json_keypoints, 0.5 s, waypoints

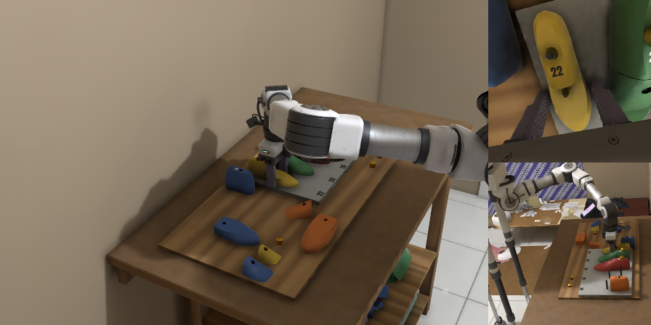R 768 -133 39, 0 0 -100, -6 -100 0, 53. Base. Camera 199 1065 928, 41 -74 -54, -89 -46 -4
{"arm": {"points": [767.4, -133.0, 159.4, 769.8, -97.0, 39.3, 765.3, -169.7, 39.5]}, "base": [0.0, 0.0, 0.000]}

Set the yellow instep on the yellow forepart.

{"arm": {"points": [752.5, -81.9, 213.1, 754.7, -51.5, 92.9, 750.8, -113.5, 93.2]}, "base": [-0.2, 0.0, 0.000]}
